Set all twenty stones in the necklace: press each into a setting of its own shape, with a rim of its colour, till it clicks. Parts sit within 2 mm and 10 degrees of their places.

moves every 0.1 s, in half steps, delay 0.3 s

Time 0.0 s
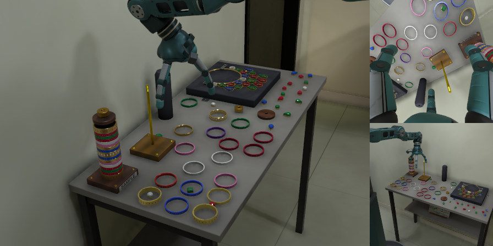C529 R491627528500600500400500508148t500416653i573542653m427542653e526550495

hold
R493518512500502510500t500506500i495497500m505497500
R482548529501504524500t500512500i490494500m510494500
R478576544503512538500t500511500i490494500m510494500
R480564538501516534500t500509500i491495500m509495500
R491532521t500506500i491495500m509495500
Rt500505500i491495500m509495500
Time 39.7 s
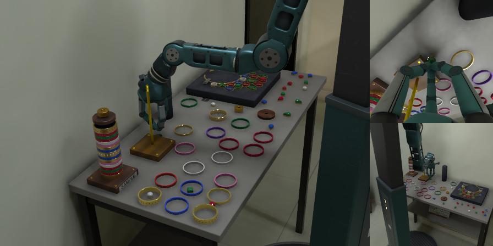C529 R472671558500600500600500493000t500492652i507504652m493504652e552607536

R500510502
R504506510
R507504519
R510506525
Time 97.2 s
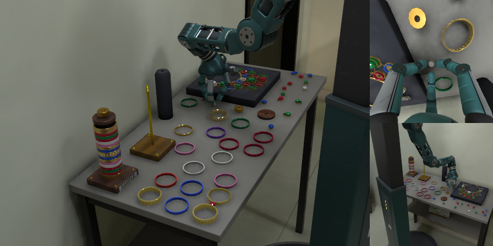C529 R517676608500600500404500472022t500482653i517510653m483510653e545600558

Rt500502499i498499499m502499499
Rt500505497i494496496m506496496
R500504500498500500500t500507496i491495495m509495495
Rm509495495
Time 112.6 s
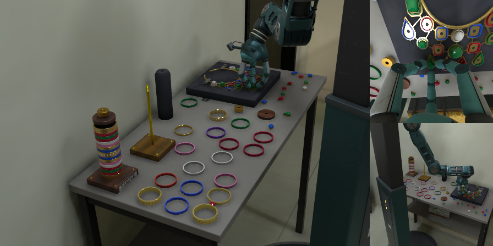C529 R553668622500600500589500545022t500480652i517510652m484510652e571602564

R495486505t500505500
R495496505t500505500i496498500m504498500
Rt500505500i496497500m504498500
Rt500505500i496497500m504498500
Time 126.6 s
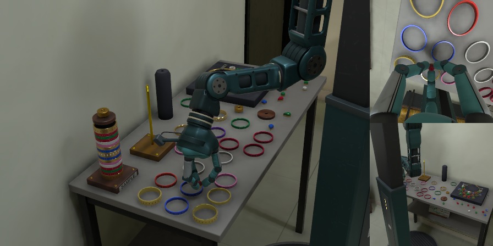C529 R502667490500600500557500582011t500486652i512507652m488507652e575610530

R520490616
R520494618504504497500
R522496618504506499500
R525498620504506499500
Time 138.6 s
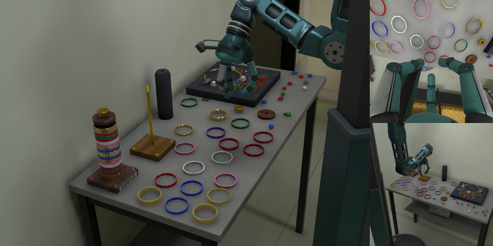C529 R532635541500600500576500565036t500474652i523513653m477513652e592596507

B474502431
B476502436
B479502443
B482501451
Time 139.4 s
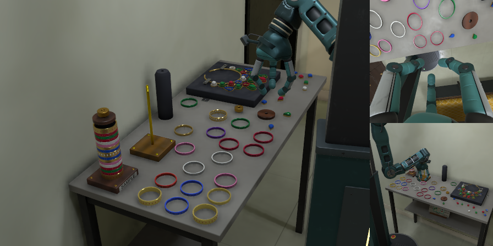C529 R556635540500600500595500531036t500474652i523513653m477513652e598596487

B499501495
B506501500
B515501501
B525501500
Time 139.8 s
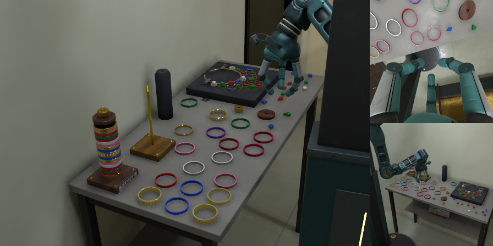C529 R559635539500600500597500526036t500474652i523513653m477513652e598596485

B534500499
B543500499
B550500502
B556500505
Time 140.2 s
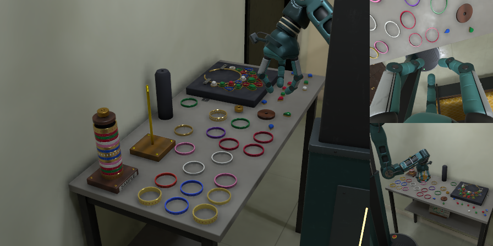C529 R560635545500600500596500527036t500474652i523513653m477513652e601596494

B562500506
B567500506
B569500507
B570500508
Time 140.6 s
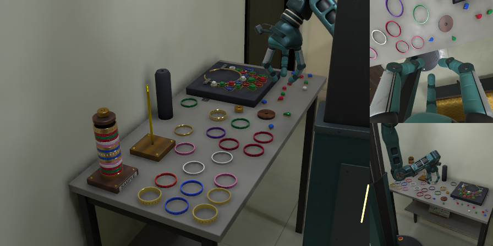C529 R567635566500600500596500528036t500474652i523513653m477513652e609596516

B571501509
B570501509
B567500507
B564500506
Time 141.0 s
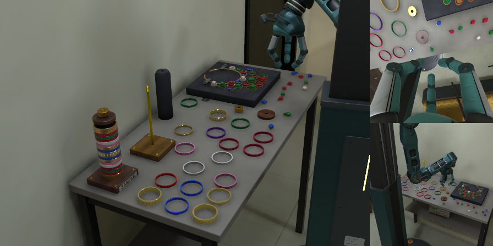C529 R575635594500600500595500530036t500474652i523513653m477513652e618596544

B559500507
B553500507
B545500506
B537500505
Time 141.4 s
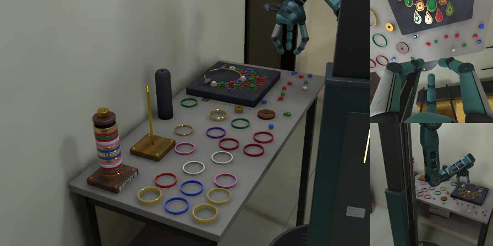C529 R582635620500600500595500533036t500474652i523513653m477513652e625596571

B529500504
B520500503
B510500502
hold
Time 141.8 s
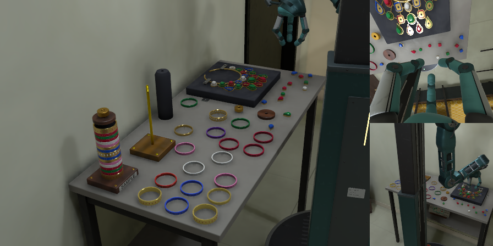C529 R586635637500600500594500534036t500474652i523513653m477513652e630596587

hold
hold
hold
hold
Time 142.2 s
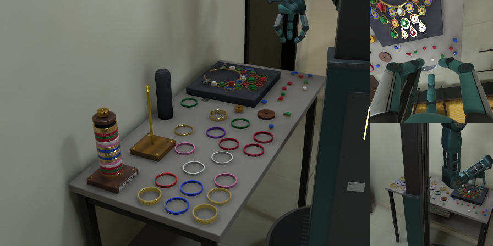C529 R587635641500600500594500534036t500474652i523513653m477513652e630596589

B500500500
E506500
E522501
E547502
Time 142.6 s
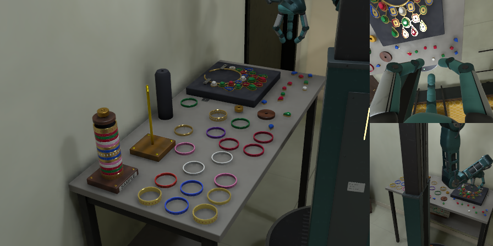C529 R586635640500600500594500534036t500474652i523513653m477513652e630596589

E575504
E603505
E627506
E647507
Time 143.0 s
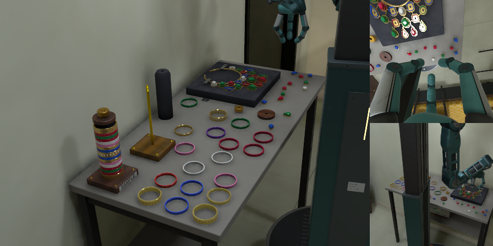C529 R586635640500600500594500534036t500474652i523513653m477513652e630596589

E662507
E672508
E675508
E672508
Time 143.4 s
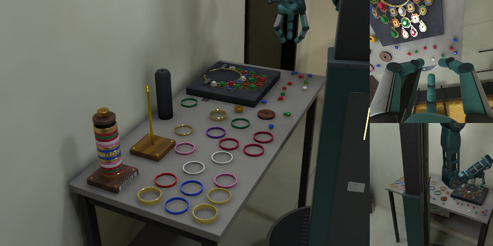C529 R587635640500600500594500534036t500474652i523513653m477513652e630596589

E663507
E649507
E630506
E606505
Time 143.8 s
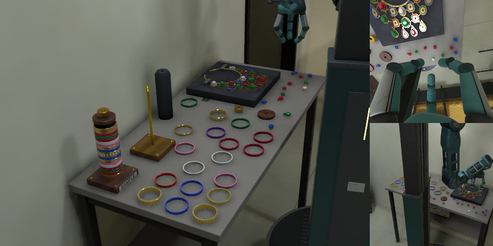C529 R586635640500600500594500534036t500474652i523513653m477513652e630596589

E578504
E547502
hold
hold
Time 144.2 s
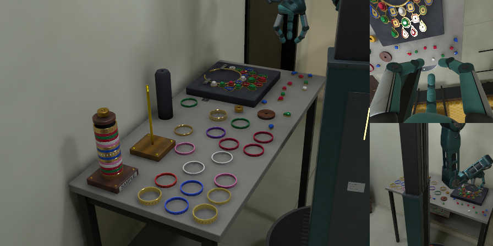C529 R586635640500600500594500534036t500474652i523513653m477513652e630596589

hold
hold
hold
hold
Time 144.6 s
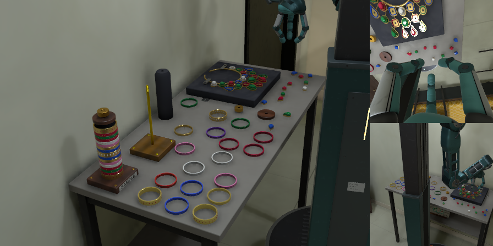C529 R586635640500600500594500534036t500474652i523513653m477513652e630596589

R506528505500504500500
R511558509500506500500
R513582508500506500500
R511594509500506500500
R509600506500506500500
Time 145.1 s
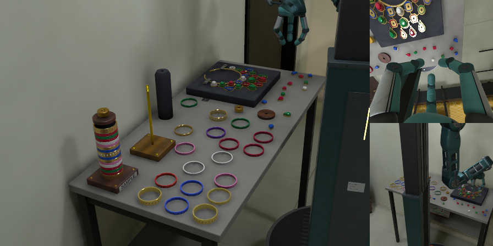C529 R588641641500600500595500532036t500474652i523513653m477513652e631597588

R505598504
R503580501503502501500
R501560502
R500532500
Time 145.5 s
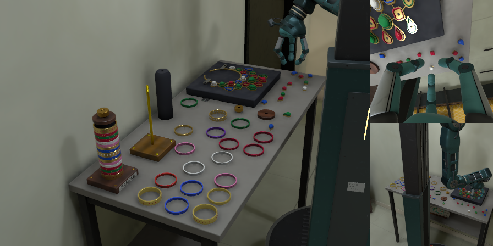C529 R589661642500600499596500529036t500474652i523513653m477513652e631597587

R500510500500500500500
hold
hold
hold
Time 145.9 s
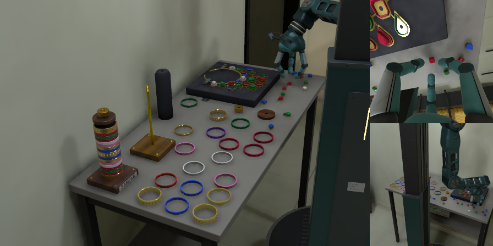C529 R590670642500600500596500528036t500474652i523513653m477513652e631596588

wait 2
R501516502500504500500t500504500i495497500m504498500
R501532502500508500500
R499536503t500504500i495497499m504498500
R498532501t500504500i495497499m504498500
R500524500t500504500i495497500m504498500
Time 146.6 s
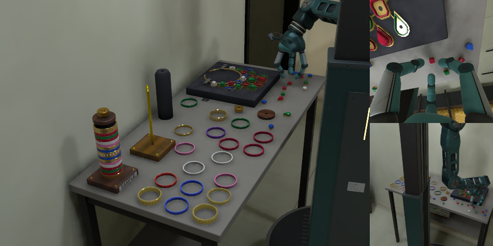C529 R590671642500600500596500527034t500475652i522513653m478513652e631596588

R500514500t500504500m504498500
R500506500t500504500i496498500m504497500
Rt500504500i496497500m504497500
Rt500504500i496497500m505497500
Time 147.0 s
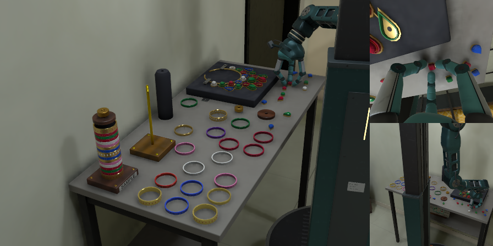C529 R589678643500600500597500525021t500480652i515509652m483510653e630596590

Rt500502499i497498498m503498498
Rt500505497i493496495m507496495
Rt500506497i492495495m508495495
Rt500506497
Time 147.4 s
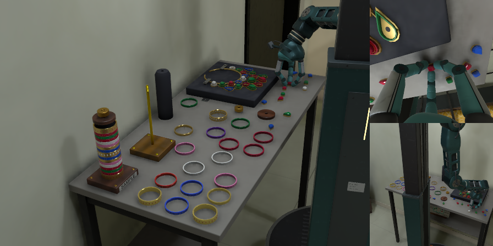C529 R590678643500600500597500525015t500484653i512507653m486508653e630596590

hold
R502496499
R500466500500502500500
R496434501
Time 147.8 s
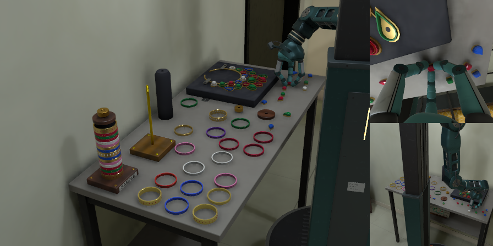C529 R589678643500600500597500525013t500484652i512507652m486508652e630596590

R472426502
R446436506500498500500
R422460510500496500500
R409484512500494500500
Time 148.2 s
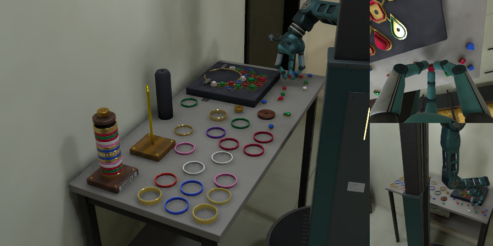C529 R587668643500600500597500524013t500484652i512507652m486508652e631596588

R403498511
R406500511498498501500
R424502509498498501500
R446502506
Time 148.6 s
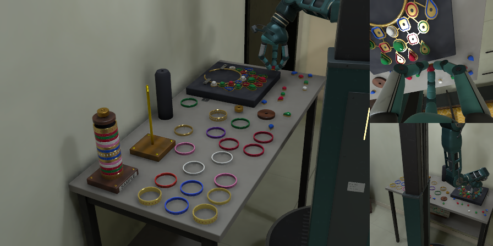C529 R569662645501600500596499527013t500484652i512507652m486508652e624595596

R472502502
R491500501
hold
hold
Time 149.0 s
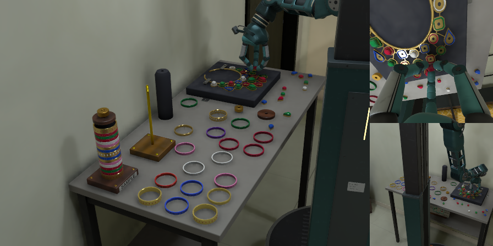C529 R557663646501600500596499528013t500484652i512507652m486508652e616593603

hold
hold
hold
R501514502
R503528501
